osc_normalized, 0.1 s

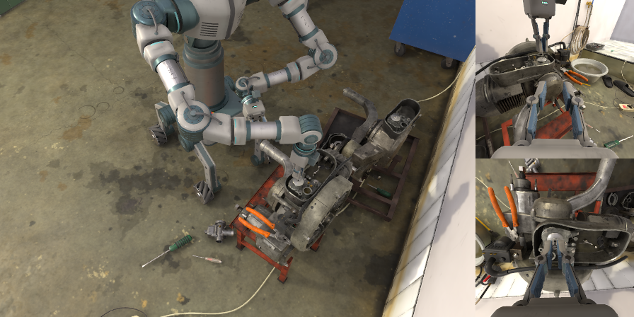R 620 -42 572, 0 0 -100, -32 95 0, 8. L 422 -25 556, 94 -31 -17, -31 -95 -1, 30. Base. Camera 1030 -595 1575, -47 35 -81, 60 80 0

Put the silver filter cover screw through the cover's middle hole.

[0.007, -0.002, -0.004, -0.004, 0.016, -0.014, 0.88, 0.000, 0.000, 0.000, 0.000, 0.000, 0.000, 0.38, 0.000, 0.000, 0.000]
